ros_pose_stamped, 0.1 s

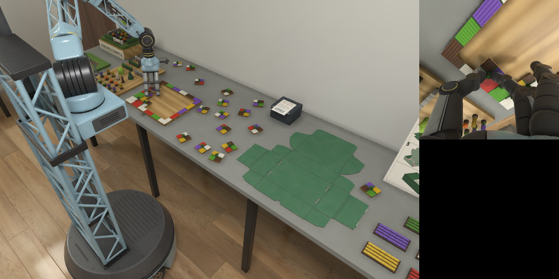R 553 259 61, -1 -1 -100, -67 -74 1, 9, tips 0 -19 175, 30 95 176, 0 14 177, -30 108 171. Base. Camera -286 -1078 999, 51 54 -66, 71 -70 -2
pose: {position: {x: 0.5527, y: 0.2590, z: 0.0608}, orientation: {x: 0.933, y: -0.359, z: -0.001, w: 0.006}}
gripper: {position: 0.0090}
thumb: {thumb_x: 0.0000, thumb_y: -0.0187, thumb_z: 0.1754}
index: {index_x: 0.0303, index_y: 0.0948, index_z: 0.1760}
middle: {middle_x: 0.0000, middle_y: 0.0137, middle_z: 0.1775}
ring: {ring_x: -0.0303, ring_y: 0.1076, ring_z: 0.1706}
base: {forward: 0.0000, left: 0.0000, turn_left: 0.000}

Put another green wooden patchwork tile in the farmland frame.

pose: {position: {x: 0.5530, y: 0.2607, z: 0.0586}, orientation: {x: 0.933, y: -0.361, z: 0.000, w: 0.003}}
gripper: {position: 0.0000}
thumb: {thumb_x: 0.0000, thumb_y: -0.0130, thumb_z: 0.1733}
index: {index_x: 0.0303, index_y: 0.0944, index_z: 0.1761}
middle: {middle_x: 0.0000, middle_y: 0.0023, middle_z: 0.1727}
ring: {ring_x: -0.0303, ring_y: 0.1087, ring_z: 0.1697}
